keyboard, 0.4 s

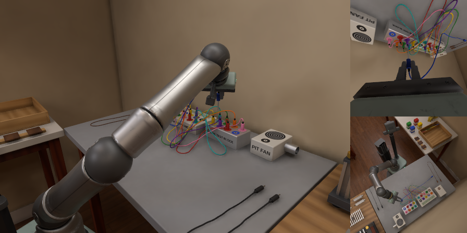R 140 244 799, 18 67 72, -97 -1 25, 12. Base. Camera 469, -1 37 93, 100 3 0

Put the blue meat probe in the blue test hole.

> d66 f49 w24 k8 j2 x12
